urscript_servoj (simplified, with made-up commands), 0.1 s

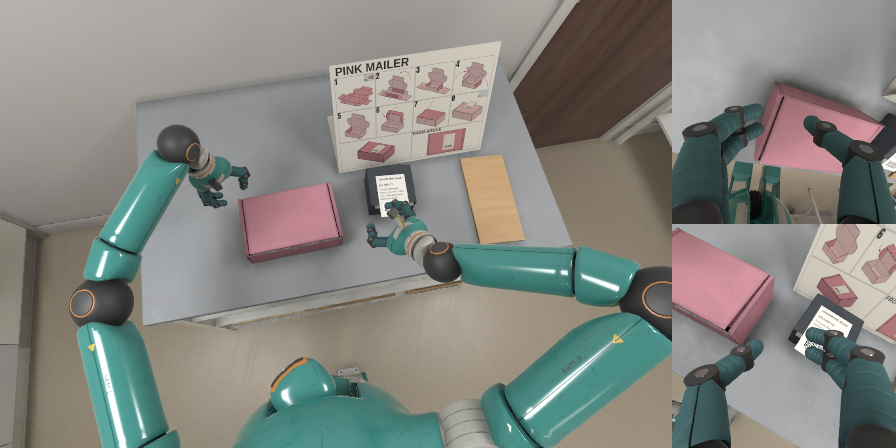R joints 137 80 -141 136 -141 33 -13, 462 -210 1020, 65 24 -72, 50 -85 17, 45, tips 0 -31 145, 12 31 147, -12 31 147. L joints 92 39 -60 59 -89 94 -32, 595 125 1015, 1 -15 -99, 33 -93 15, 43, tips 0 30 145, 12 -30 146, -12 -30 146. Torso joints 480. Base. Camera 203 -45 1852, 30 -7 -95, -18 -98 1
right: servoj([2.3968, 1.4047, -2.4537, 2.3816, -2.4694, 0.5800, -0.2329])
right: rq_move(164)
right: set_thumb([0.000, -0.031, 0.145])
right: set_index([0.012, 0.031, 0.147])
right: set_middle([-0.012, 0.031, 0.147])
left: servoj([1.6104, 0.6796, -1.0544, 1.0269, -1.5550, 1.6383, -0.5563])
left: rq_move(168)
left: set_thumb([0.000, 0.030, 0.145])
left: set_index([0.012, -0.030, 0.146])
left: set_middle([-0.012, -0.030, 0.146])
set_torso([0.480])
set_base([0.000, 0.000, 0.0000])

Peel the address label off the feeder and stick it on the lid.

right: servoj([2.2598, 1.5190, -2.3702, 2.4432, -2.6676, 0.6637, -0.5743])
right: rq_move(177)
right: set_thumb([0.000, -0.029, 0.145])
right: set_index([0.012, 0.029, 0.146])
right: set_middle([-0.012, 0.028, 0.146])
left: servoj([1.6450, 0.6491, -1.0750, 1.0100, -1.5684, 1.6696, -0.6220])
left: rq_move(178)
left: set_thumb([0.000, 0.028, 0.146])
left: set_index([0.012, -0.028, 0.146])
left: set_middle([-0.012, -0.028, 0.146])
set_torso([0.479])
set_base([0.000, 0.000, -0.0002])
